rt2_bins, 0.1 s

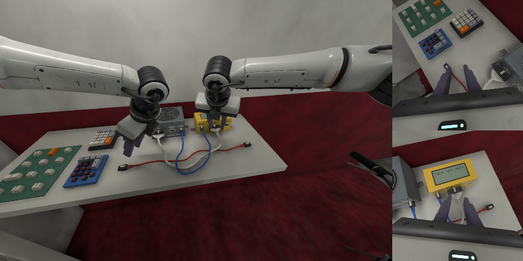R 586 -135 84, 46 -18 -87, -37 -93 -1, 36. L 496 177 70, 18 46 -87, 93 -37 0, 36. Base. Head -6 37. Camera 156 -8 386, 80 -8 -60, -10 -100 0

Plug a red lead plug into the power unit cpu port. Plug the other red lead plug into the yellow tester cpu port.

0 126 122 128 127 128 114 183 125 131 127 128 128 140 183 128 128 128 128 128
